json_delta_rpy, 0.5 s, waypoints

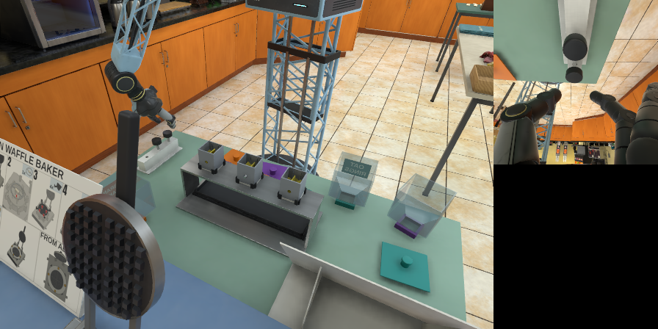R 598 -159 144, -51 -14 -85, 26 -97 0, 52, tips 0 -39 176, 30 123 158, 0 37 178, -30 125 157. Camera 1123 800 732, -58 -54 -61, -69 72 2

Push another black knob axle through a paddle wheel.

{"arm": {"position": {"x": 0.3, "y": 6.1, "z": -29.6}, "rotation": {"roll": -0.1, "pitch": -0.1, "yaw": 0.1}, "thumb": {"thumb_x": 0.0, "thumb_y": -0.3, "thumb_z": 0.0}, "index": {"index_x": 0.0, "index_y": 1.9, "index_z": -1.4}, "middle": {"middle_x": 0.0, "middle_y": -0.9, "middle_z": 0.0}, "ring": {"ring_x": 0.0, "ring_y": 0.3, "ring_z": 0.6}}}
